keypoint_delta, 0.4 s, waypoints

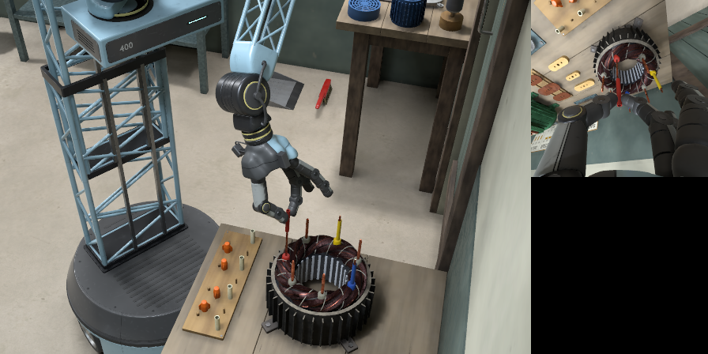R 50 1044 1022, 32 91 -25, 72 -7 69, 4, tips 0 -15 176, 30 94 176, 0 12 178, -30 95 176. Base. Camera 2140, 0 68 73, 100 -1 0

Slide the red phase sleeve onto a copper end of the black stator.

R499508500505500503498500497t500507497i500500500m500489495r500500500 B500500500
